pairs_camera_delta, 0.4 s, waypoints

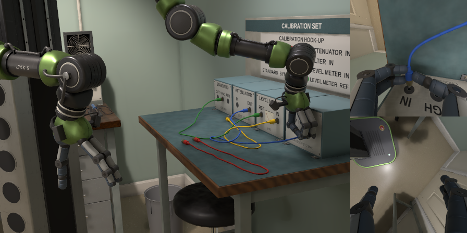R -190 137 863, 25 96 13, 86 -16 -49, 126, tips 0 -75 146, 12 74 147, -12 74 147. L 372 67 1165, 19 98 0, -20 4 98, 6, tips 0 14 127, 12 -10 129, -12 -10 130. Base. Camera 1257, -5 -97 -24

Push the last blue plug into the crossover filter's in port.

R: position x=+0 y=+0 z=+0 rotation rx=-0.1 ry=+0.0 rz=+0.0 index index_x=+0 index_y=+0 index_z=+0 middle middle_x=+0 middle_y=+0 middle_z=+0 | L: position x=+25 y=-3 z=+7 rotation rx=+0.1 ry=+0.1 rz=-0.2 grip=-6 thumb thumb_x=+0 thumb_y=-14 thumb_z=-9 index index_x=+0 index_y=+10 index_z=-5 middle middle_x=+0 middle_y=+13 middle_z=-7
